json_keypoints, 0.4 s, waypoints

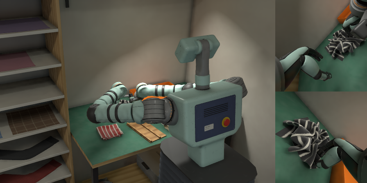R 672 16 13, 1 0 -100, 100 0 1, 19, tips 12 20 105, 18 52 105, 4 51 105. L 623 180 87, 7 0 -100, -100 1 -7, 52, tips 13 -7 105, 18 -71 106, 3 -71 105. Base. Camera -886 870 1013, 78 -44 -44, -48 -87 2
{"right": {"points": [670.7, 16.4, 133.1, 652.1, 16.5, 13.0, 691.2, 16.3, 13.3], "thumb": [11.9, 19.6, 104.7], "index": [17.5, 52.1, 105.3], "middle": [3.6, 50.7, 105.4]}, "left": {"points": [614.4, 180.5, 207.0, 587.4, 180.3, 84.7, 658.8, 179.5, 89.9], "thumb": [12.5, -7.2, 104.6], "index": [17.8, -71.3, 105.5], "middle": [3.4, -71.4, 105.4]}, "base": [0.0, 0.0, 0.000]}

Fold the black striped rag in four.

{"right": {"points": [671.1, 15.9, 129.8, 657.1, 15.9, 9.7, 687.8, 15.7, 10.0], "thumb": [12.8, 20.5, 104.4], "index": [17.6, 44.2, 105.4], "middle": [3.6, 43.4, 105.5]}, "left": {"points": [615.2, 180.6, 206.5, 588.0, 180.5, 84.2, 659.6, 179.7, 89.4], "thumb": [12.6, -7.0, 104.6], "index": [17.8, -71.5, 105.5], "middle": [3.4, -71.6, 105.4]}}
